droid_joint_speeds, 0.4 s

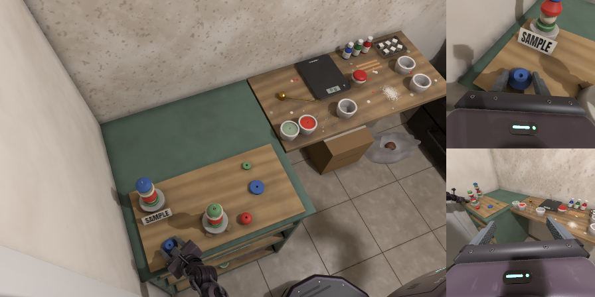R joints 57 127 -111 109 36 56 -101, 313 -479 1127, 79 58 -22, 60 -80 2, 110. L joints -15 43 2 89 -5 -28 -127, 536 511 881, 75 29 -59, 36 -93 0, 50. Torso joints 826. Base. Camera 245 452 2033, 42 -20 -88, -42 -91 0

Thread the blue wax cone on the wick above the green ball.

[0.00, 0.00, -0.01, 0.00, 0.00, 0.00, 0.00, 0.00, -0.20, 0.08, 0.31, 0.45, -0.32, -0.21, 0.17, 0.63, 0.002, 0.000, 0.000, 0.000]
